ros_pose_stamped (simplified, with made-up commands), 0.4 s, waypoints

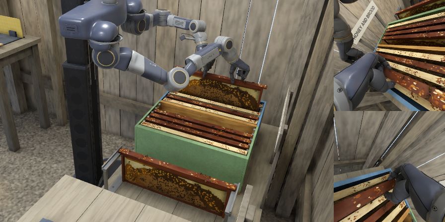R 634 147 304, 1 4 -100, 89 45 3, 20, tips 11 23 124, 16 72 125, 7 45 63, -11 43 56, -22 42 51. L 456 189 302, 0 1 -100, -58 81 0, 20, tips 12 -22 124, 17 -70 125, 6 -45 63, -10 -43 56, -22 -42 51. Base. Camera 477 -1337 983, -11 85 -52, 99 16 6
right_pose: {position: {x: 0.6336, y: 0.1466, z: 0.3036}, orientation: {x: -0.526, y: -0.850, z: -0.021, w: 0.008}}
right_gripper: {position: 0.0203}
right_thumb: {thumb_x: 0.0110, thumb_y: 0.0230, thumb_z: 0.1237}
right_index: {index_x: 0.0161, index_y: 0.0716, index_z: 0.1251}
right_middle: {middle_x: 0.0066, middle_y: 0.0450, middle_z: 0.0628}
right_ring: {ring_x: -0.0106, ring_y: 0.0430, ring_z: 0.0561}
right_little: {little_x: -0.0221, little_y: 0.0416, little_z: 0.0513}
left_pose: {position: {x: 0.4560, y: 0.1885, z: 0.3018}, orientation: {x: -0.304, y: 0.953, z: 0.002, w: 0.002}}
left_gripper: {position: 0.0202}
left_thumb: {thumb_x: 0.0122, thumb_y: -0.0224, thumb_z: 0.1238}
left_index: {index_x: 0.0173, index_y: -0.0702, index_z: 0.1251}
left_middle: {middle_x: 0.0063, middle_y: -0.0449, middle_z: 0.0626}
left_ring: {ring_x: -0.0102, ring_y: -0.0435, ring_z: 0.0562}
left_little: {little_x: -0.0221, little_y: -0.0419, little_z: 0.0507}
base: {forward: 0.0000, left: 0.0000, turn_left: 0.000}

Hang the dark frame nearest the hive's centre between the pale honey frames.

right_pose: {position: {x: 0.6336, y: 0.1466, z: 0.2236}, orientation: {x: -0.536, y: -0.844, z: -0.021, w: 0.008}}
right_gripper: {position: 0.0052}
right_thumb: {thumb_x: 0.0276, thumb_y: 0.0499, thumb_z: 0.1151}
right_index: {index_x: 0.0178, index_y: 0.0472, index_z: 0.1178}
right_middle: {middle_x: 0.0066, middle_y: 0.0450, middle_z: 0.0627}
right_ring: {ring_x: -0.0103, ring_y: 0.0429, ring_z: 0.0561}
right_little: {little_x: -0.0215, little_y: 0.0417, little_z: 0.0520}
left_pose: {position: {x: 0.4560, y: 0.1885, z: 0.2218}, orientation: {x: -0.313, y: 0.950, z: 0.003, w: 0.003}}
left_gripper: {position: 0.0049}
left_thumb: {thumb_x: 0.0280, thumb_y: -0.0493, thumb_z: 0.1148}
left_index: {index_x: 0.0183, index_y: -0.0468, index_z: 0.1177}
left_middle: {middle_x: 0.0063, middle_y: -0.0450, middle_z: 0.0625}
left_ring: {ring_x: -0.0103, ring_y: -0.0437, ring_z: 0.0561}
left_little: {little_x: -0.0214, little_y: -0.0407, little_z: 0.0515}
base: {forward: -0.0002, left: 0.0001, turn_left: 0.000}
